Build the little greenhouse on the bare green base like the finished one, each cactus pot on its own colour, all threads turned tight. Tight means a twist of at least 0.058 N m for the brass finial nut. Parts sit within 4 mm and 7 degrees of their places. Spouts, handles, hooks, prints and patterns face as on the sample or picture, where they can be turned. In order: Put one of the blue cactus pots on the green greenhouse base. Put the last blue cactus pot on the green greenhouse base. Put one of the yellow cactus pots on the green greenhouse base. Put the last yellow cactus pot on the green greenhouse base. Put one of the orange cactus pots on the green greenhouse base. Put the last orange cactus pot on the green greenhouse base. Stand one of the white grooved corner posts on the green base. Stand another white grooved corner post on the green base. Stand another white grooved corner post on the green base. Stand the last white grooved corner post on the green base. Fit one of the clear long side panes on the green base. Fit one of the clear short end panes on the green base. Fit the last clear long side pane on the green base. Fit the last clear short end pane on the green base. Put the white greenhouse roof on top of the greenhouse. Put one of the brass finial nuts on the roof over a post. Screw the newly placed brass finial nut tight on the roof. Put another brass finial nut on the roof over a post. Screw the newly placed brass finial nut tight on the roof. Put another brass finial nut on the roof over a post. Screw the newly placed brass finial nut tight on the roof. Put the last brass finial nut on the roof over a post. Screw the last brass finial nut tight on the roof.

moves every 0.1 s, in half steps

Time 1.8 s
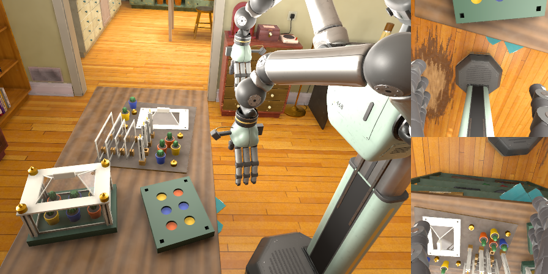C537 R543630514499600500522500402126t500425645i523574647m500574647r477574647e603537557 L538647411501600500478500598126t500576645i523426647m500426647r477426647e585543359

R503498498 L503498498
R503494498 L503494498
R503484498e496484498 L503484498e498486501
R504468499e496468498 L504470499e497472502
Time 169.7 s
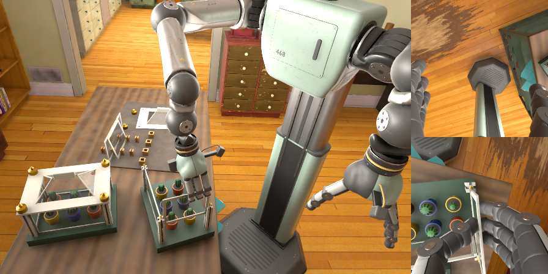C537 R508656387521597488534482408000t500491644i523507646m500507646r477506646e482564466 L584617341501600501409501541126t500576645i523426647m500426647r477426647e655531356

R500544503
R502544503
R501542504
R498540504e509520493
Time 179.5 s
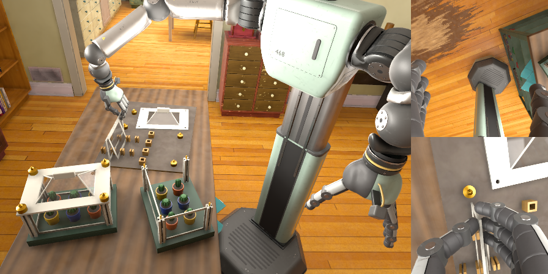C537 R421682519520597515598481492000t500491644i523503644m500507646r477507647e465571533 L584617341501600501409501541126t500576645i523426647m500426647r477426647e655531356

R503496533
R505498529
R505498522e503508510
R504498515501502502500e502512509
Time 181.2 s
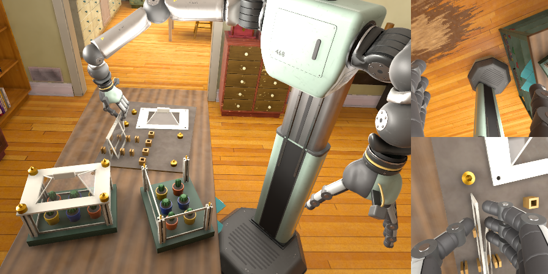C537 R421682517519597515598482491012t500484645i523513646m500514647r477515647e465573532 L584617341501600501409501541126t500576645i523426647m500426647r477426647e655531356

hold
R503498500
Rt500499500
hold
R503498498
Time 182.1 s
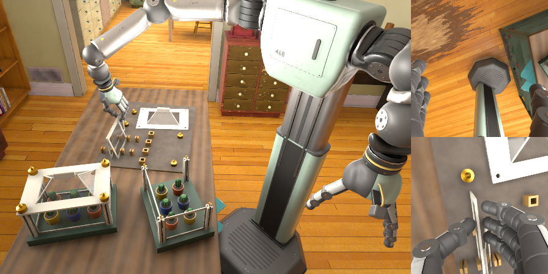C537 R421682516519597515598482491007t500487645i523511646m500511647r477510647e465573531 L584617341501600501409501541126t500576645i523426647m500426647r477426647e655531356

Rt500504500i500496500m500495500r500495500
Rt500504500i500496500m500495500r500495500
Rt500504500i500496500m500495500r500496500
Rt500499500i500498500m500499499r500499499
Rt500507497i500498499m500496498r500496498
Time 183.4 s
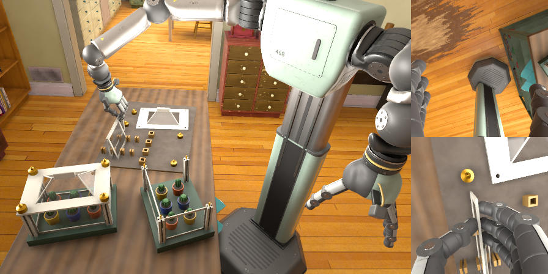C537 R421681516519597515598482491000t500491644i523506646m500506646r477506646e465573532 L584617342501600501409501541126t500576645i523426647m500426647r477426647e655531356

R504468502
R504464502
R504466502
R506472501
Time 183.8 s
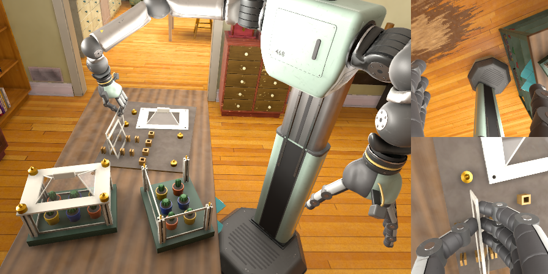C537 R421675516519597515598482491000t500491644i523506646m500506646r477506647e465569535 L584617342501600501409501541126t500576645i523426647m500426647r477426647e655531356

R510482500501500504500
R514490499500500510500
R518494501500500513500
R518492501498500514500
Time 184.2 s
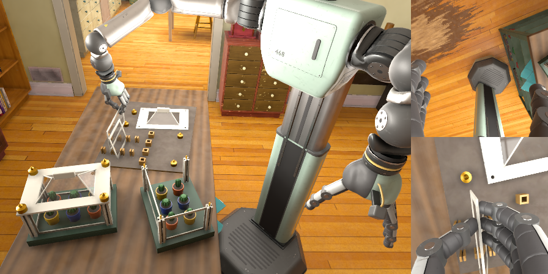C537 R423672516513598515599488491000t500490644i523506646m500506646r477506647e467567542 L584617341501600501409501541126t500576645i523426647m500426647r477426647e655531356

R518492501500500513500
R517494499500500513500
R514496499500500513500
R512494499500500510500
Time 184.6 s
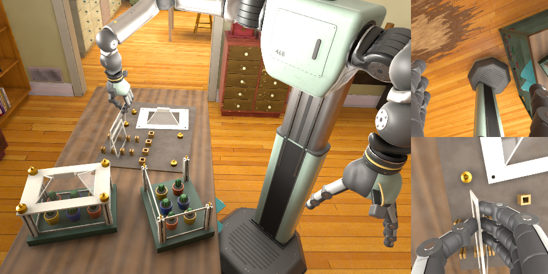C537 R426672516504599515600497491000t500490644i523506646m500506646r477506647e470565550 L584617342501600501409501541126t500576645i523426647m500426647r477426647e655531356

R510494500499500506500
R508496501500500503500
hold
hold
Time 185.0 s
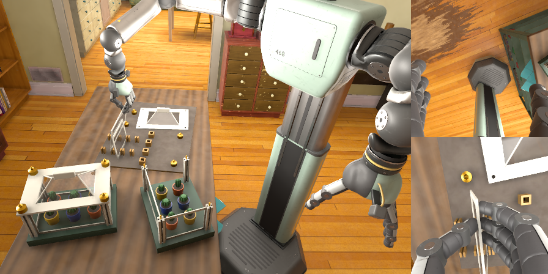C537 R427671515500599516600501491000t500490644i523506646m500506646r477506647e470565552 L584617342501600501409501541126t500576645i523426647m500426647r477426647e655531356

hold
R508498501
R513498500
R516498500
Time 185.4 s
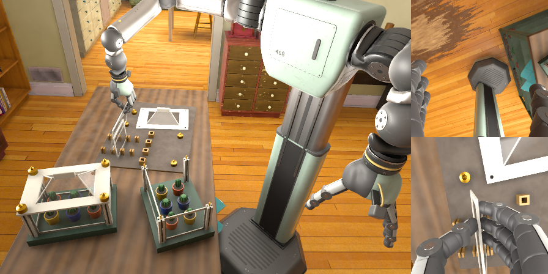C537 R428671515500599516600501491000t500490644i523506646m500506646r477506647e471565553 L584617342501600501409501541126t500576645i523426647m500426647r477426647e655531356

R516498500
R513498500
R512498499
R510498500
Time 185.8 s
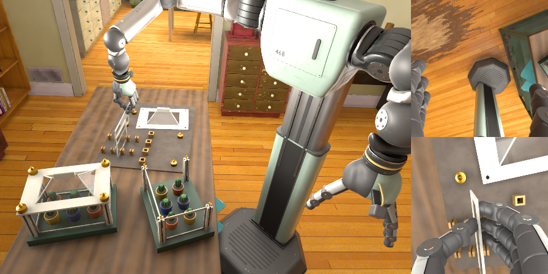C537 R431671515500599516600501491000t500490644i523506646m500506646r477506647e471565554 L584617342501600501409501541126t500576645i523426647m500426647r477426647e655531356

R508498501
hold
R506496501
R503496500
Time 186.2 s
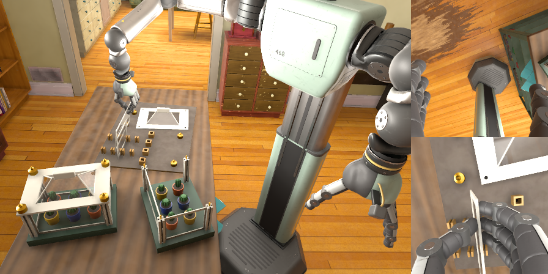C537 R432671515500599516600501491000t500490644i523506646m500506646r477506647e472565555 L584617342501600501409501541126t500576645i523426647m500426647r477426647e655531356

R500494500
R497490500499500498500i500493498r500490495
R496488501499500496500
R491486502499500493500
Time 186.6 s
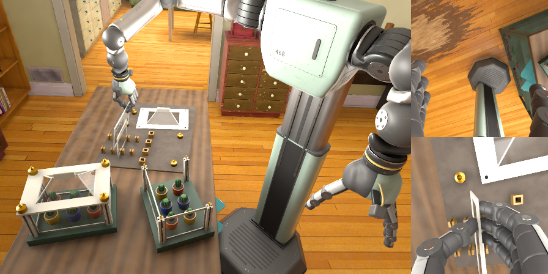C537 R431670515502599515600500491000t500490644i523506646m500506646r477505646e471565554 L584617342501600501409501541126t500576645i523426647m500426647r477426647e655531356

R490482503499500493500
R491484502501500494500
R496488501499500496500
R500492500
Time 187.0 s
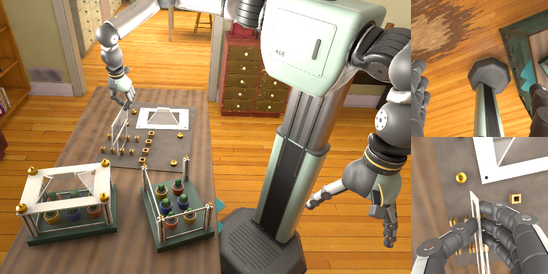C537 R428667515507599515599494491000t500490644i523506646m500506646r477505646e470564551 L584617341501600501409501541126t500576645i523426647m500426647r477426647e655531356

hold
hold
hold
R501478502
R503458500
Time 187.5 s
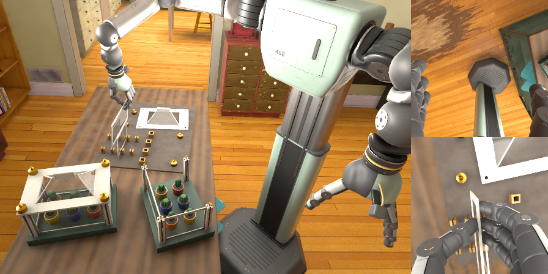C537 R428665515507599515599494491000t500490644i523506646m500506646r477505646e470564552 L584617342501600501409501541126t500576645i523426647m500426647r477426647e655531356

R508436497500498500500e504472505
R513422490e503460500
R532432467500496500500e500458490
R559458439500492497500e494466477
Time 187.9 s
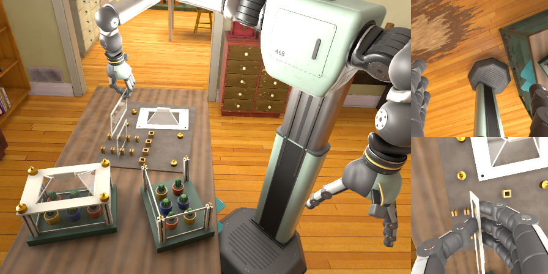C537 R431651512506599515600495493000t500490644i523506646m500506646r477505646e471556553 L584616342501600500409501541126t500576645i523426647m500426647r477426647e655531356

R572474423502488496500e489474463
R575478418500488497500t500516492i500492496m500490495e488472456
R575482418499488496500e489466450
R575482421499488496500e488470443
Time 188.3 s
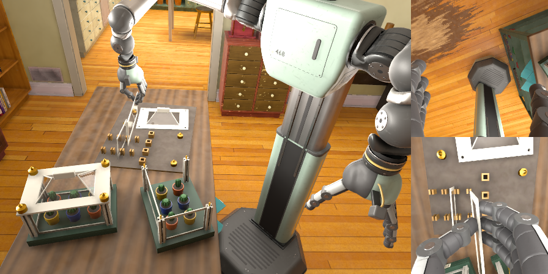C537 R447647494507598516600492502000t500490644i523506646m500506646r477505646e469550545 L584617341501600501409501541126t500576645i523426647m500426647r477426647e655531356

R575484421499488496500e489472437
R575484421499488496500e493464429
R574484419499488496500e495468422
R575486421500488497500e495480422
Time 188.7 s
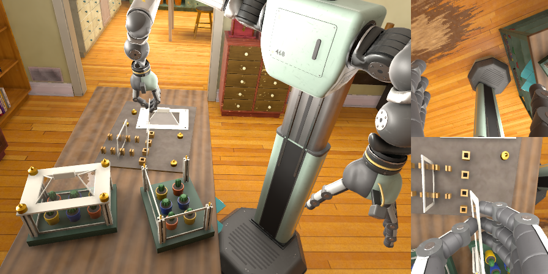C537 R463643477508598517599490511000t500490644i523506646m500506646r477505646e468543531 L584617342501600501409501541126t500576645i523426647m500426647r477426647e655531356

R575488421500488497500e497488418
R574488419499488496500e503482414
R574488419499488496500e513470406
R573490422499490496500e518474407
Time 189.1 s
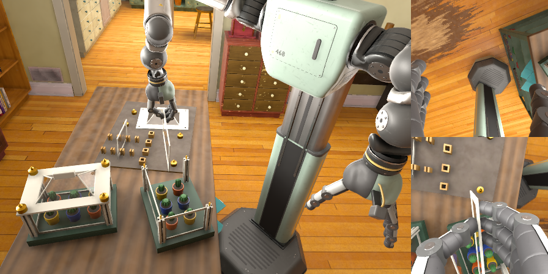C537 R479641459509598519597487520000t500490644i523506646m500506646r477505646e469538512 L584617341501600501409501541126t500576645i523426647m500426647r477426647e655531356

R573490422499490496500
R573492422500488497500
R568494428500488497500
R557498437499490498500
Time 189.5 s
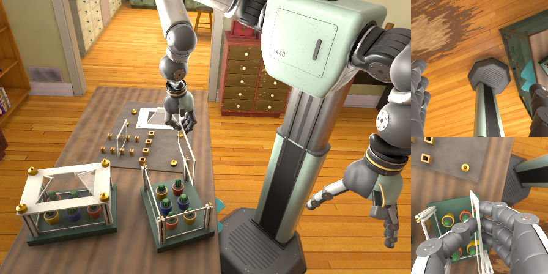C537 R495640442509597521595485528000t500490644i523506646m500506646r477505646e474537492 L584617341501600501409501541126t500576645i523426647m500426647r477426647e655531356

R546502451499492498500
R534508466
R519514482499498498500
R508516497
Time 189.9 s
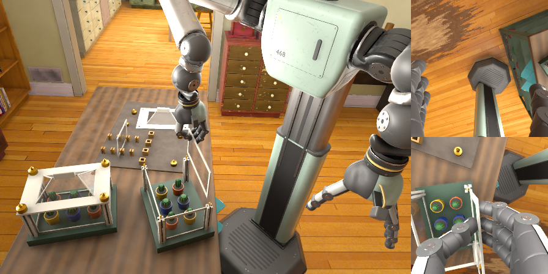C537 R503641433509597521594484532000t500490644i523506646m500506646r477505646e477539482 L585617341501600501409501541126t500576645i523426647m500426647r477426647e655531356

R500512503
hold
hold
hold
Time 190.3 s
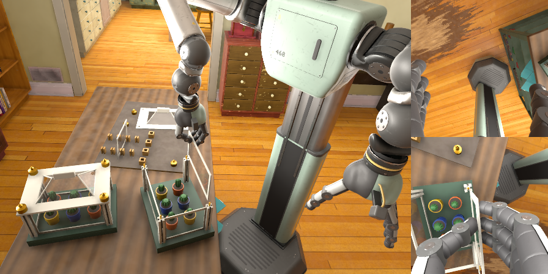C537 R503644433509597521593484532000t500490644i523506646m500506646r477505646e477540482 L584617341501600501409501541126t500576645i523426647m500426647r477426647e655531356

hold
hold
hold
R498498507
hold
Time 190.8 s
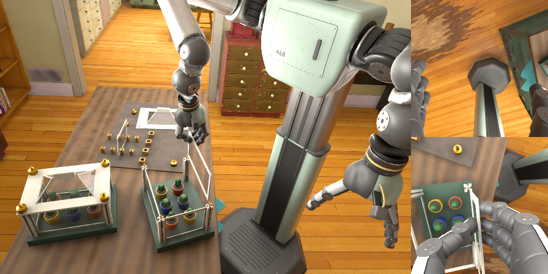C537 R503643433509597521593484532000t500490644i523506646m500506646r477505646e477540482 L584617341501600501409501541126t500576645i523426647m500426647r477426647e655531356

hold
hold
R498504507492498496500e492498516
R494508512485494494500
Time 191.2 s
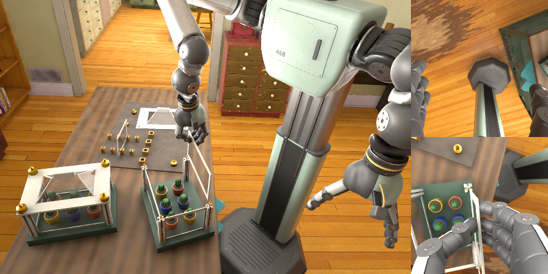C537 R503644433510598519593484533000t500490644i523506646m500506646r477505646e476540484 L585617341501600501409501541126t500576645i523426647m500426647r477426647e655531356

R494512515486494496500
R496514511489496496500
R499512506
R501508502
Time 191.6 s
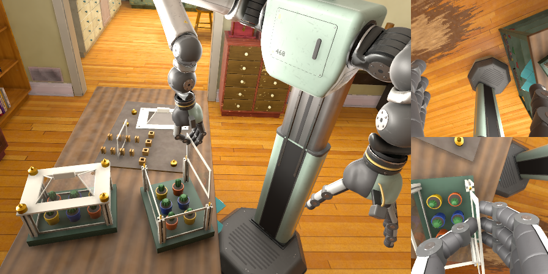C537 R501647435513599512591484537000t500490644i523506646m500506646r477505646e473541490 L584617342501600501409501541126t500576645i523426647m500426647r477426647e655530356

R501508502
R501508502
R501506504
R499504506500500500500
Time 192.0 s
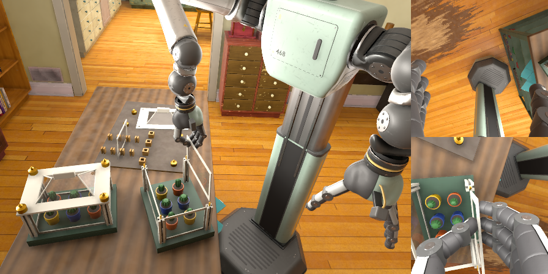C537 R502649434513598512591484537000t500490644i523506646m500506646r477505646e473543489 L585617341501600501409501541126t500576645i523426647m500426647r477426647e655531356

R499504506503500500500
R500504500507500502500
R503502498
R505502496504500502500
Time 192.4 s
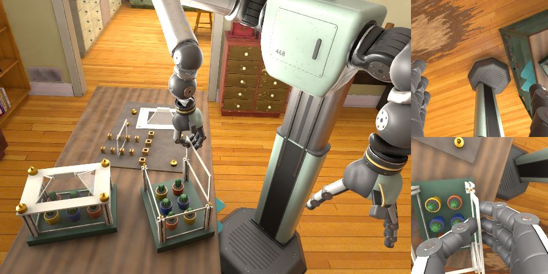C537 R502650434512598515592483537000t500490644i523506646m500506646r477505646e474543486 L584617341501600501409501541126t500576645i523426647m500426647r477426647e655530356

R502502499504500502500
R501504502504500502500
R503504500
R502502499501500502500
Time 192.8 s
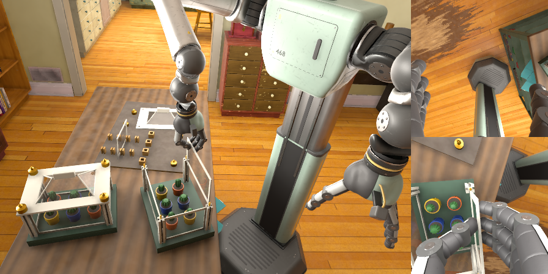C537 R502651433511598518592483536000t500490644i523506646m500506646r477505646e475544482 L585617341501600501409501541126t500576645i523426647m500426647r477426647e655530356

R500500500501500502500
R501498502
hold
hold
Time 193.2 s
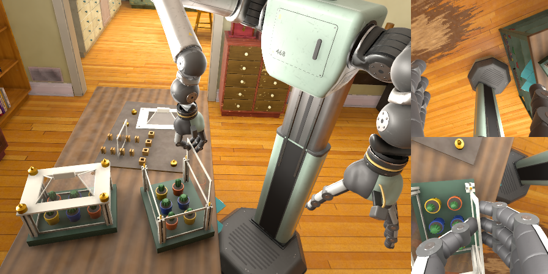C537 R502651433510598519592484536000t500490644i523506646m500506646r477505646e476544481 L584617341501600501409501541126t500576645i523426647m500426647r477426647e655530356

R501510504
R501524504
R500534503
R500540503
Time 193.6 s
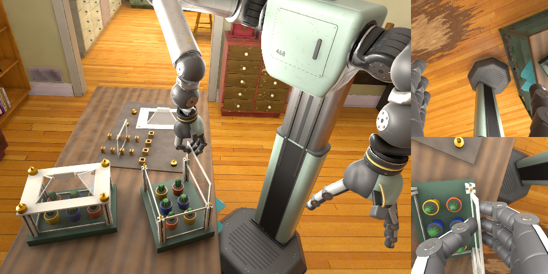C537 R502656433510598519592484536000t500490644i523506646m500506646r477505646e476547480 L584617341501600501409501541126t500576645i523426647m500426647r477426647e655530356

R501542502
R501542502
R501544502
R500542503
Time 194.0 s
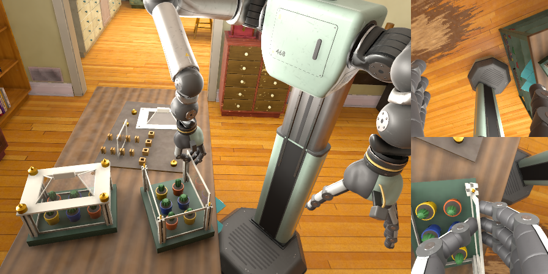C537 R502666432510598519592484536000t500490644i523506646m500506646r477505646e476553477 L584617341501600501409501541126t500576645i523426647m500426647r477426647e655530356

R501540504
R500538503e504522489
R501532504e506518488
R501524502
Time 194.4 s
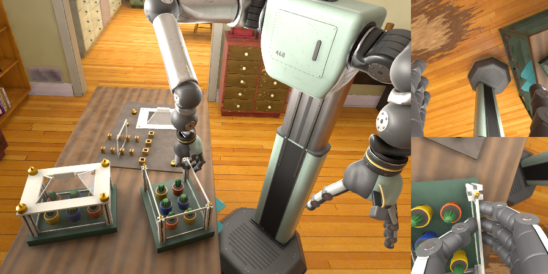C537 R502674433510598519592484536000t500490644i523506646m500506646r477505646e476559475 L584617341501600501409501541126t500576645i523426647m500426647r477426647e655531356

R501516502
R501512504
R500504503
hold
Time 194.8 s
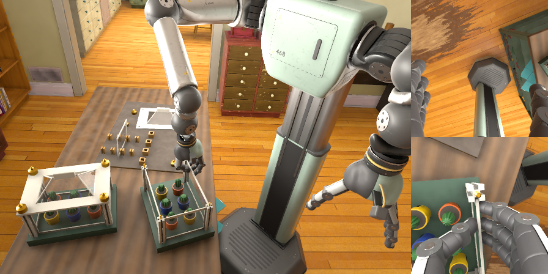C537 R502677432510598519592484536000t500490644i523506646m500506646r477505646e476560475 L585617341501600501409501541126t500576645i523426647m500426647r477426647e655531356

hold
R500498503
hold
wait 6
R500500503500502500500t500511495i500494497m500493497r500494497
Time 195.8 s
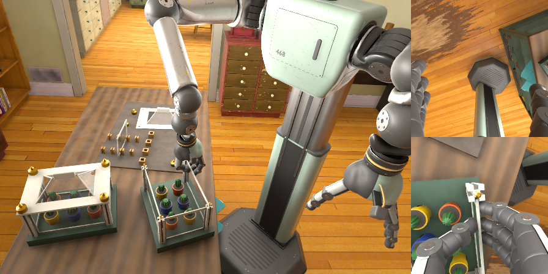C537 R502677432510598519592484536000t500490644i523506646m500506646r477505646e476560475 L584617341501600501409501541126t500576645i523426647m500426647r477426647e655531356

R501502504t500503498i500498499m500498499r500498499
R502502503t500499500i500501500m500501500r500501500
hold
R500502503t500499500i500501500m500501500r500501500
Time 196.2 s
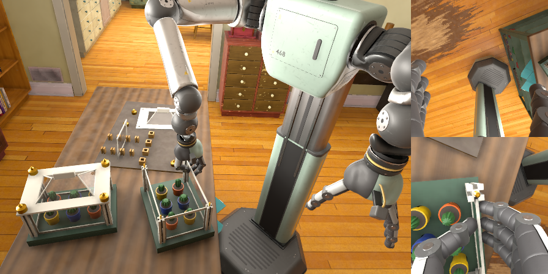C537 R503677432510598519592484535000t500489644i523507646m500507646r477507646e477561474 L585617341501600501409501541126t500576645i523426647m500426647r477426647e655531356

Ri500501500m500501500r500501500
Rt500497500i500504500m500503500r500503500
Rt500494500i500506500m500507500r500507500
Rt500494500
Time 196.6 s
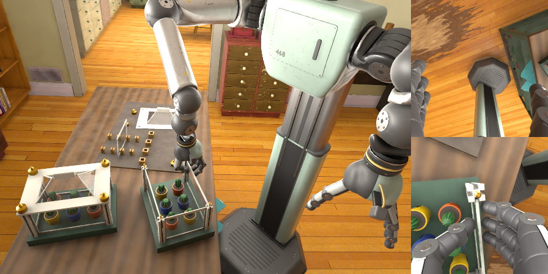C537 R503677432510598519592484535006t500486644i523511646m500510646r477510646e476561474 L584617341501600501409501541126t500576645i523426647m500426647r477426647e655531356

Rt500497500
R501496504t500500501i500502501
R500482503
R498464504r500501500
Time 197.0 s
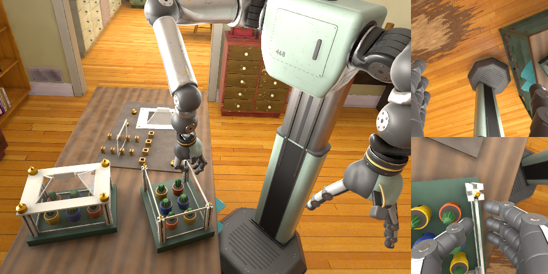C537 R503676432510598519592484535013t500484645i523514647m500514647r477514647e476560475 L584617341501600501409501541126t500576645i523426647m500426647r477426647e655531356

R491440512500502500500
R480426523500506500500
R458438543502510499500
R434460562502512499500
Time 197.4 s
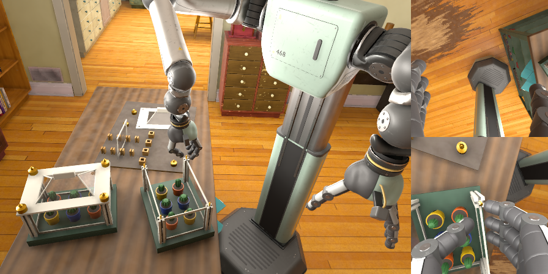C537 R496662439511598519594484530013t500484645i523515647m500515647r477515647e473551484 L585617341501600501409501541126t500576645i523426647m500426647r477426647e655531356

R422478572502514499500e473478579
R419490574500514500500e478488576
R421498575502512499500e481494573
R421504575502512499500e483510572
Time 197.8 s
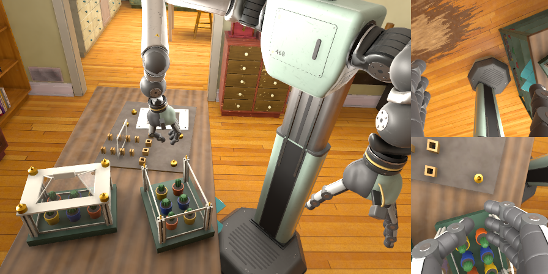C537 R478660454514597518596483521013t500484645i523515647m500515647r477515647e468548501 L584617341501600501409501541126t500576645i523426647m500426647r477426647e655531356

R422506572500514500500e484524574
R420508573500514500500
R419512574502514499500
R423514573503514500500
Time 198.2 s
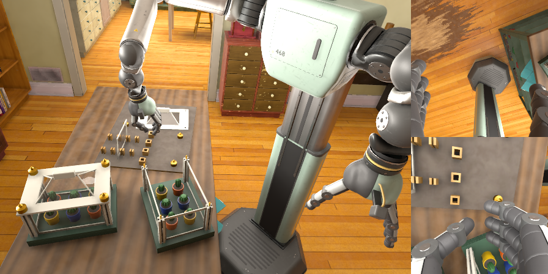C537 R460662470517597517598482510013t500484645i523515647m500515647r477515647e465552517 L584617341501600501409501541126t500576645i523426647m500426647r477426647e655531356

R424516572501514502500
R423516571500512500500e498522537
R425518569500512500500e498528527
R425520569501514502500e499524511
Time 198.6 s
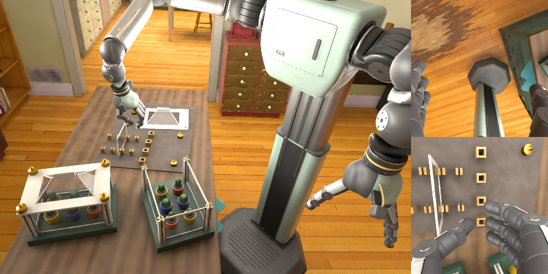C537 R443666485518597515598481500013t500484645i523515647m500515647r477515647e465557526 L584617341501600501409501541126t500576645i523426647m500426647r477426647e655531356

R433522563501512502500
R444522552500510500500
R455518540500508500500e496530498
R466518532501506502500e497528492
